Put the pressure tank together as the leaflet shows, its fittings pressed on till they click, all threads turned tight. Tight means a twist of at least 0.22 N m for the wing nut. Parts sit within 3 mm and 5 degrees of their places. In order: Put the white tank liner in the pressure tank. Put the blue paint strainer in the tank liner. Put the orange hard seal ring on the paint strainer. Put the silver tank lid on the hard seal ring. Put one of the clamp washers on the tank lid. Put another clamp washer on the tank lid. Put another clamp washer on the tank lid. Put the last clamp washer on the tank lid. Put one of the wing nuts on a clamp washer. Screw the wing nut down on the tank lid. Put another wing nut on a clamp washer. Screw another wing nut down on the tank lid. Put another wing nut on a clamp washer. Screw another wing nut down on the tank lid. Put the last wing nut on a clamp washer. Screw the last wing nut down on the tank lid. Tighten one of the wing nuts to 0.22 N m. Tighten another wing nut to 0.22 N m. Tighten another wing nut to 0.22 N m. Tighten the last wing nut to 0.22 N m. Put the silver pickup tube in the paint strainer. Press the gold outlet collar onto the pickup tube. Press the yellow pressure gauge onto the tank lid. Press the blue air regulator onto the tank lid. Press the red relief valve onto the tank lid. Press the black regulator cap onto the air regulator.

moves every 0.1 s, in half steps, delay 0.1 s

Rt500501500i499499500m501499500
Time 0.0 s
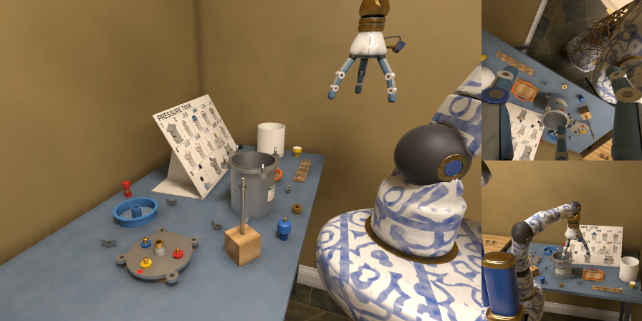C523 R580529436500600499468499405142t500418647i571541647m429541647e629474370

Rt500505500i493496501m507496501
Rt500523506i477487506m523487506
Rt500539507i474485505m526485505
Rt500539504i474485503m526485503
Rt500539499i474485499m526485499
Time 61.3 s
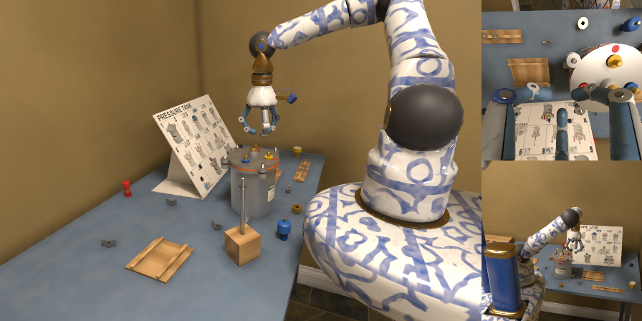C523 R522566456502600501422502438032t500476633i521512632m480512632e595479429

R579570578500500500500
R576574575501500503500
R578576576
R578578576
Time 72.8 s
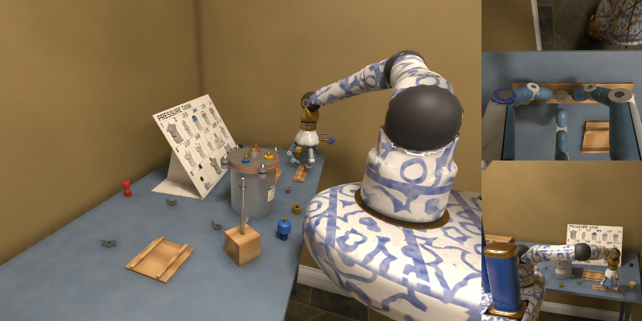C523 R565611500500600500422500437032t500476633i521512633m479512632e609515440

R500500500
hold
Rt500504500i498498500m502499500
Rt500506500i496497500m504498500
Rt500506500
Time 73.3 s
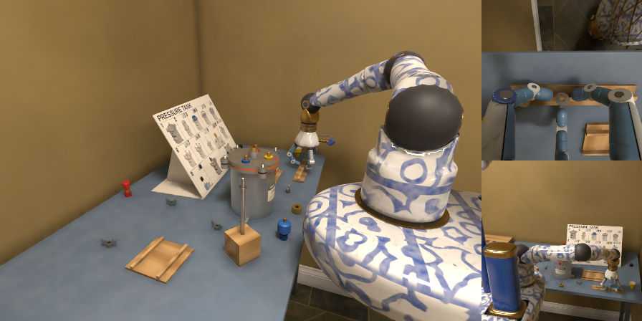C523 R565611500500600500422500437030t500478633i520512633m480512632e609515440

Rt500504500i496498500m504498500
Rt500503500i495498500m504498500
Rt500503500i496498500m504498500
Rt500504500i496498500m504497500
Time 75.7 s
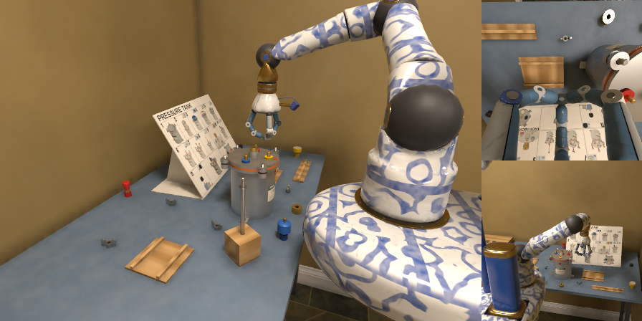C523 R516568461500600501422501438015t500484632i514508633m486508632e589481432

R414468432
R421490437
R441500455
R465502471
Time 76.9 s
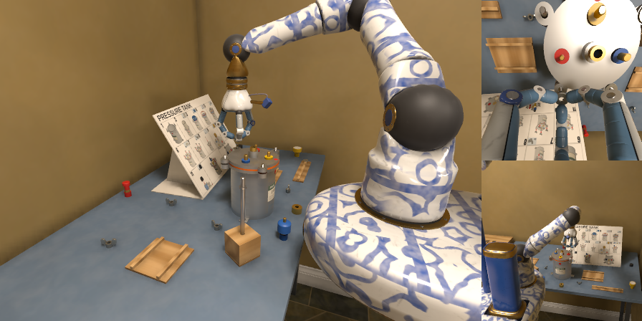C523 R498568447501600500422501437015t500484632i514508633m486508632e575481433

R500520500
R500510500
hold
hold
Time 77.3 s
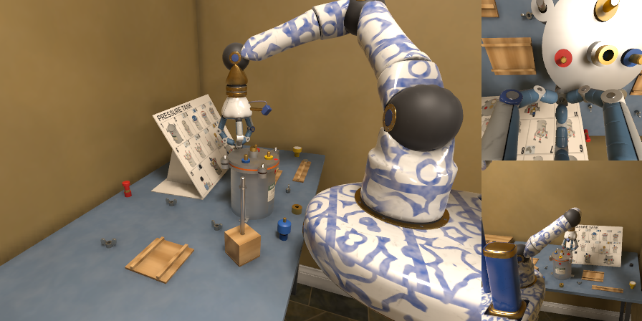C523 R498571447502600500422502437015t500484632i514508633m486508632e574482434

hold
R501506498
R501512498
R500510500
hold
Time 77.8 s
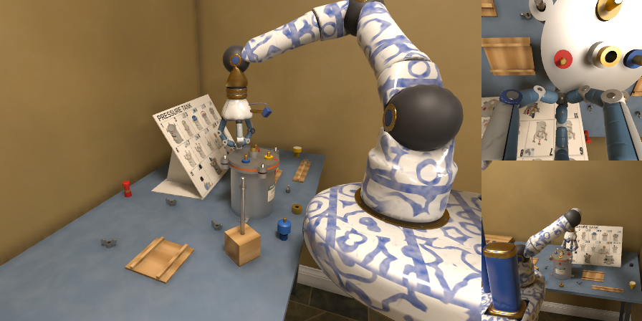C523 R499572447502600500422502437015t500484632i514508633m486508632e574482434

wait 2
Rt500502499i496497498m504499498
Rt500501500i499500500m501500500
Rt500499500i501501500m499500500
Rt500498500i502501500m498501500
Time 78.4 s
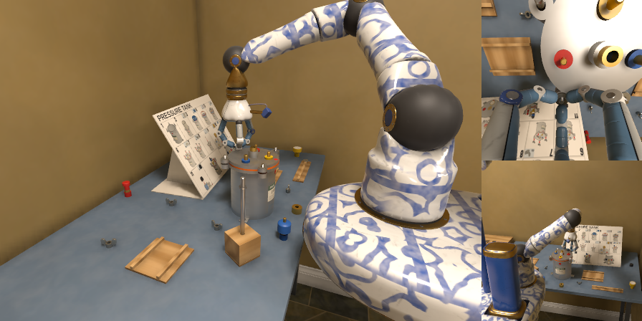C523 R499572447502600500422502437015t500484633i514508633m486508632e574483434

Rt500497500i503501500m497501500
R500496500t500493500i506503500m494504500
R505474504t500493500i505503500
R513454510t500495500
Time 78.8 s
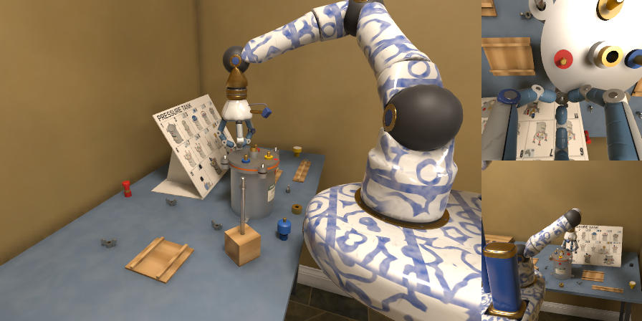C523 R499572447502600500422502437025t500479633i518510633m482510632e574482434

R533458530
R554480552
R572506571
R581528579
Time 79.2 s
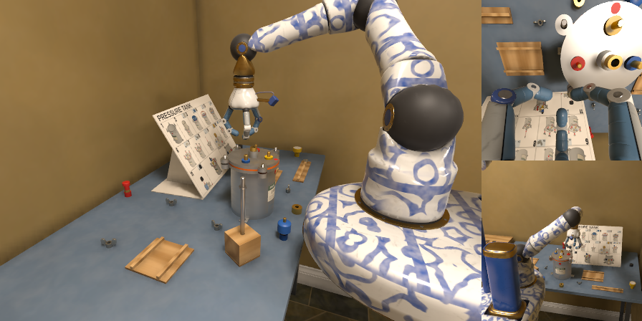C523 R507565455501600500422501437031t500476633i520511633m480512632e583481433

R582542582
R580548581
R583552580
R583552580502500501500
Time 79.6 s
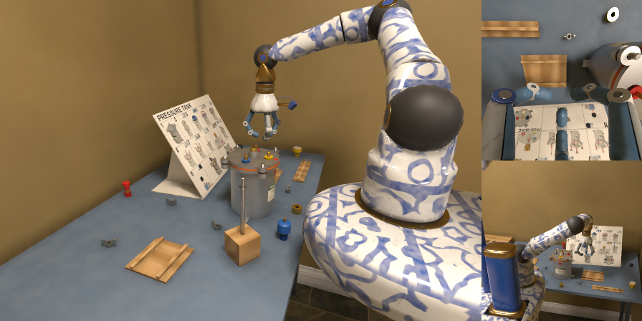C523 R525574473501600500422501437031t500476633i520511633m480512632e594489436

R581552579
R581552579502502501500
R583552580
R583552580
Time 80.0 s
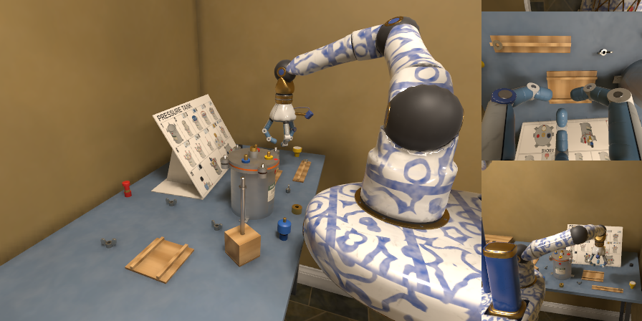C523 R543585490501600499422500437031t500476633i520511633m480512632e601499439

R581552579502500501500
R579552578
R575548574
R565542566
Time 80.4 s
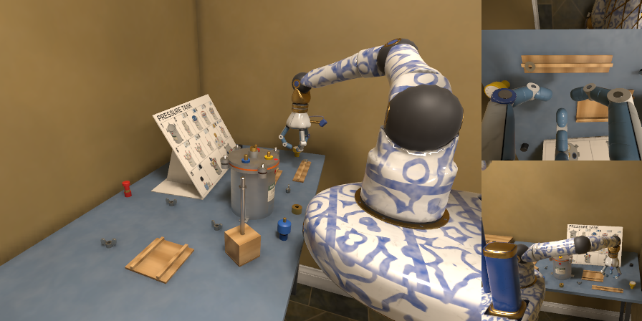C523 R560596506500600499422499437031t500476633i520511633m480512632e603512442

R547530547
R528518530
R513508515
hold
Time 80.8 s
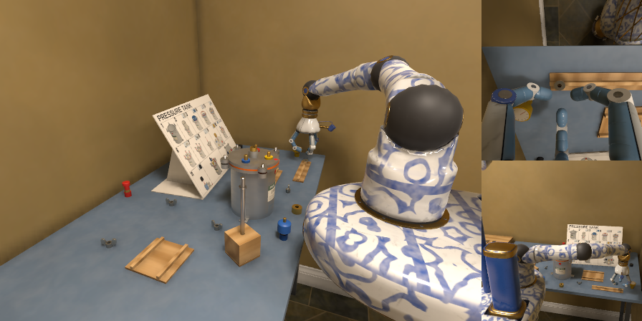C523 R569602515500600499422500437031t500476633i520511633m480512632e601518443

hold
hold
hold
R498524499
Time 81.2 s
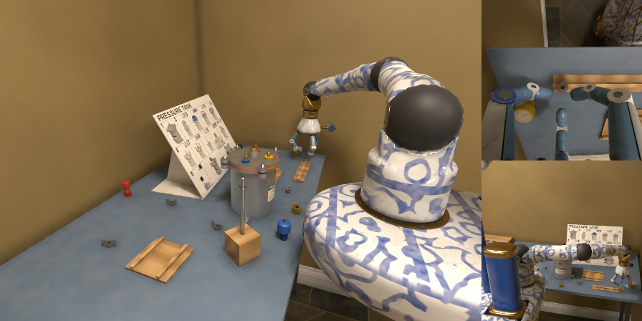C523 R569602515500600500422500437031t500476633i520511633m480512632e601518443

R499546497e489512506
R501546498e489510504
R500528500
R500514500
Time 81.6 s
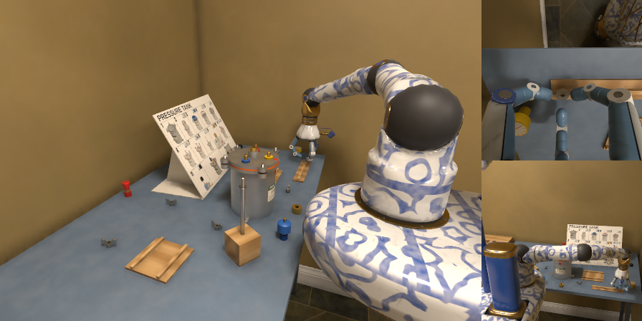C523 R570610515501600500422500437031t500476633i520511633m480512632e600521444

R500504500
hold
Ri501501500
Rt500504500i498499500m502499500
Rt500506500i496498500m504498500
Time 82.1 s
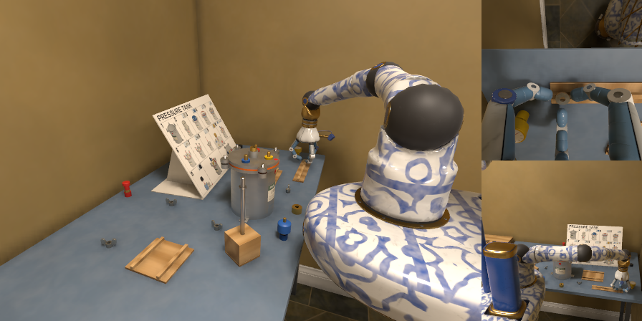C523 R570611515501600500422500437030t500477633i520512633m480512632e600521444

hold
Rt500504500i496497500m504497500
Rt500503500i496497500m504497500
Rt500503500i496497500m504497500
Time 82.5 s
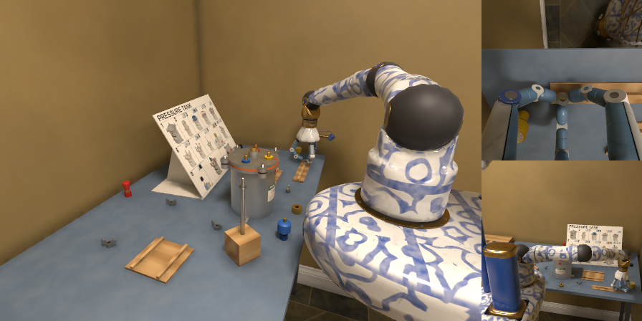C523 R570611515500600500422500437019t500483633i515509633m485509632e600521444

Rt500504500i496498500m504498500
Rt500499500i499500500m501500500
Rt500501499i497498498m503499498
Rt500502497i495497496m505498496
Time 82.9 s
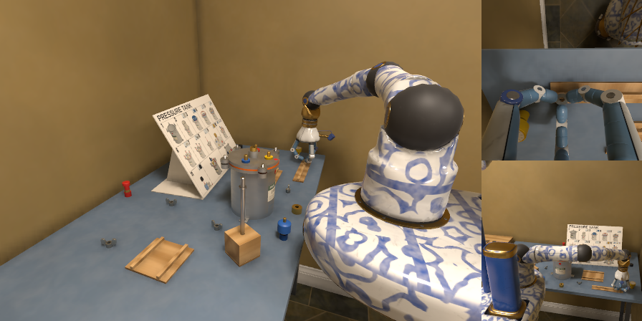C523 R570611515500600500422500437016t500484633i514508633m486508633e600521444

R498496499m504498497
R497472497t500503498
R494444489t500504498i494497496m505497497
R480430465499502502500
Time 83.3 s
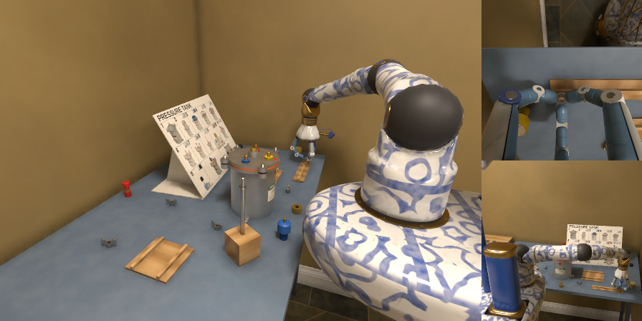C523 R569605514501600500422501437015t500483632i514507633m487508632e601517443

R464428438t500505497i493496495m506496496
R452434416
R446440404498502499500
R443444401e504420467
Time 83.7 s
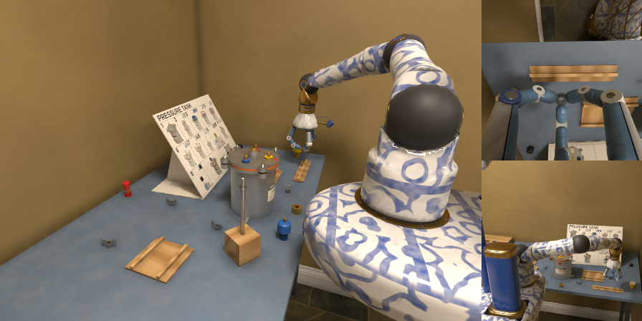C523 R561593501500600501421501438015t500483632i514508632m487508632e606504439

R441444400497502501500
R441444400497502501500
R443444401
R443444401496502500500
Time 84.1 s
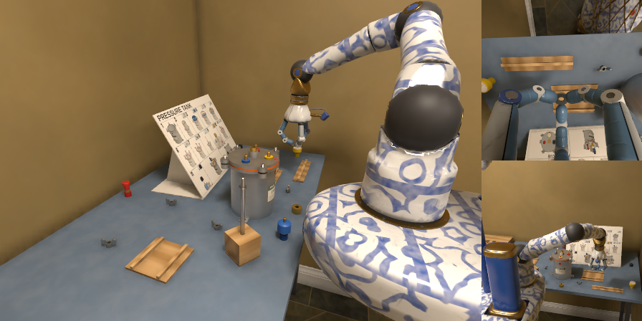C523 R547579477500600501420501440015t500483632i513508632m486507632e606484429

R443444401
R443444401497502501500
R443446401497504501500
R445458406
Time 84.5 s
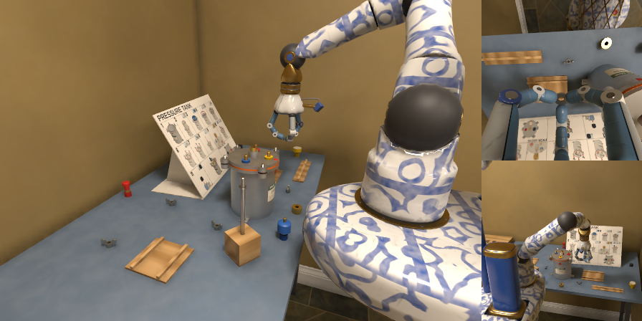C523 R535568456500600501419501442015t500483632i513508632m486507632e601471421

R450472415
R463484436
R476494459497502501500
R488498482
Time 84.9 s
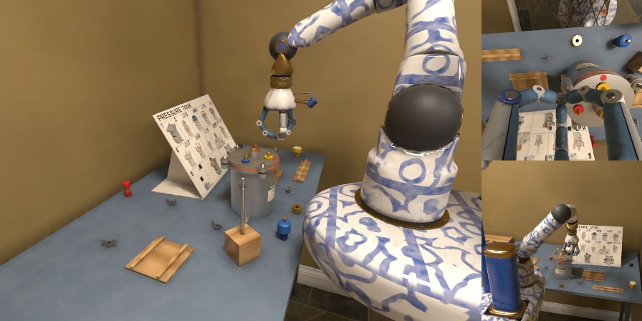C523 R527564442500600501418500443015t500483632i513508632m486507632e597466417

hold
hold
R500500500498500499500
hold
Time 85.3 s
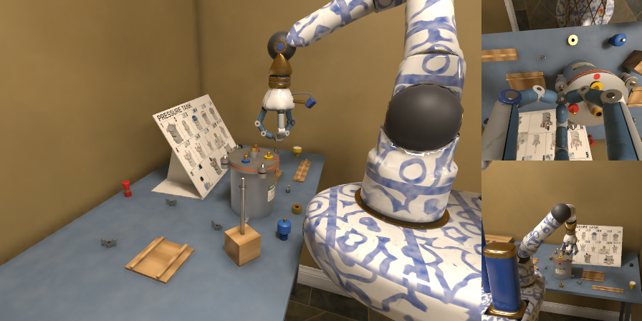C523 R527564441500600500418500443015t500483632i513508632m486507632e597466417

hold
hold
R500518500501500498500
R500536500
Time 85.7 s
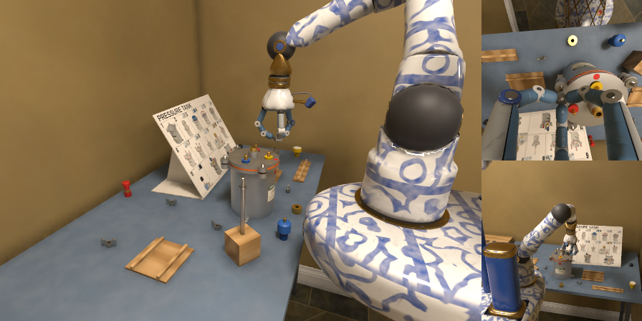C523 R527565442501600500418500443015t500483632i513508632m486507632e596466418

R497534501501500498500
R500522500
hold
R500502500
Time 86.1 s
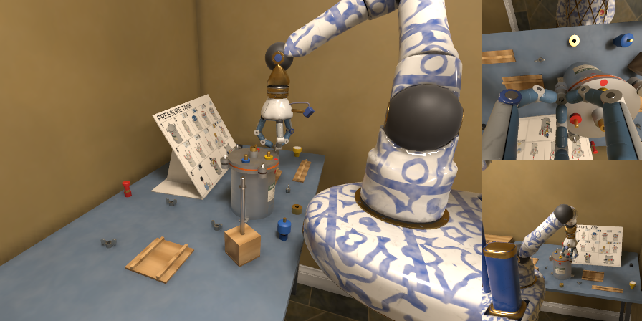C523 R527570441502600500418501443015t500483632i513508632m486507632e594468420

R500500500
hold
R500502500
R500508500
R500512500
R500508500
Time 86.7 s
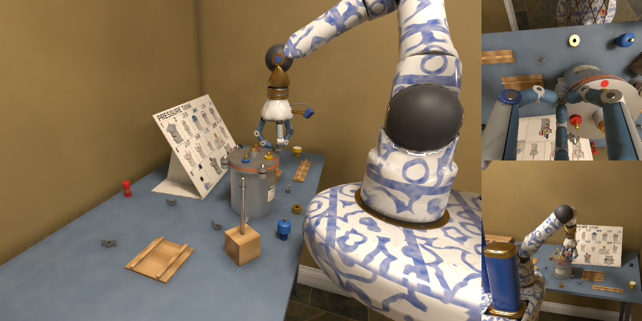C523 R527572442502600500418501443015t500483632i513508632m486507632e594469421

hold
hold
R500500500500498500500t500504498i495497497m505497497
Rt500501499i498499499m502499499
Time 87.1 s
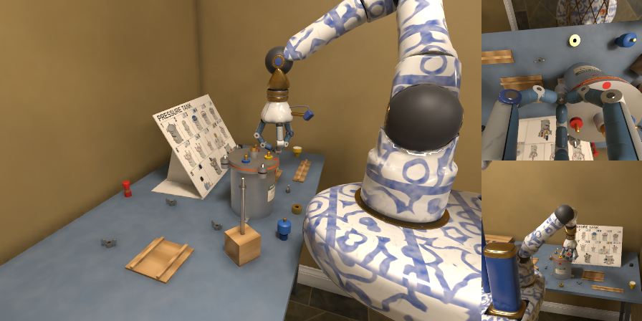C523 R527572442502600500418501442015t500483632i513508632m486507632e594469421

Rt500499500i501500500m499500500
Rt500498500i501501500m499501500
Rt500497500i502501500m498501500
R498494499t500495500i505503500m495503500
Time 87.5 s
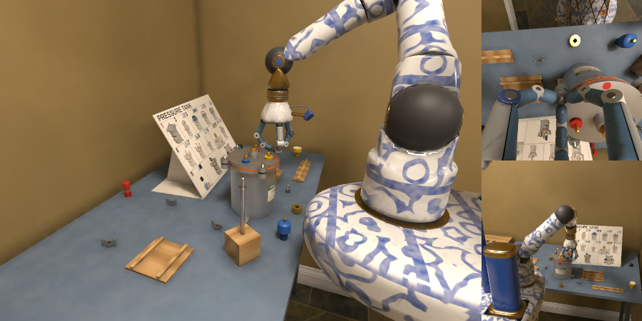C523 R527572442502600500418501442018t500482632i514508632m486508632e594469421

R495470496500502500500t500490500i510506500m490506500
R484444491500506500500
R456442476500516500500
R424456460500524500500
